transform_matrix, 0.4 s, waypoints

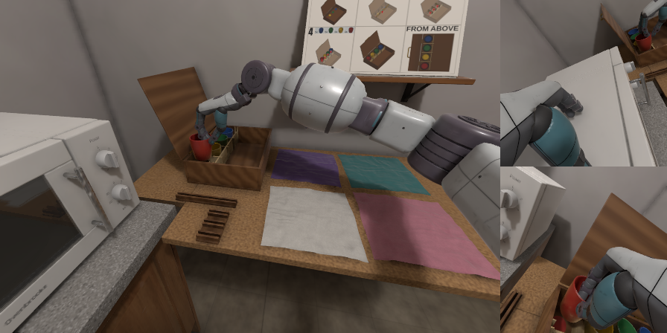R 869 -10 1063, 11 20 -97, 51 83 23, 1, tips 22 51 152, 29 72 154, 6 72 154. L 495 428 1213, 0 0 -100, -100 0 0, 119, tips 21 14 152, 30 -130 154, 6 -130 154. Base. Head -12 31. Camera 247 -18 1329, 84 -17 -52, -20 -98 0
right matrix: -0.852 0.512 0.106 0.869 0.523 0.829 0.200 -0.010 0.015 0.225 -0.974 1.063; gripper: 0.001; thumb: 0.022 0.051 0.152; index: 0.029 0.072 0.154; middle: 0.006 0.072 0.154
left matrix: 0.000 -1.000 0.000 0.495 -1.000 0.000 0.000 0.428 0.000 0.000 -1.000 1.213; gripper: 0.119; thumb: 0.021 0.014 0.152; index: 0.030 -0.130 0.154; middle: 0.006 -0.130 0.154
base: 0.000 0.000 0.000
head: -0.202 0.549

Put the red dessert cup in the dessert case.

right matrix: -0.852 0.512 0.106 0.868 0.523 0.828 0.201 -0.009 0.015 0.227 -0.974 1.053; gripper: 0.000; thumb: 0.024 0.067 0.146; index: 0.030 0.058 0.149; middle: 0.007 0.065 0.150
head: -0.201 0.550
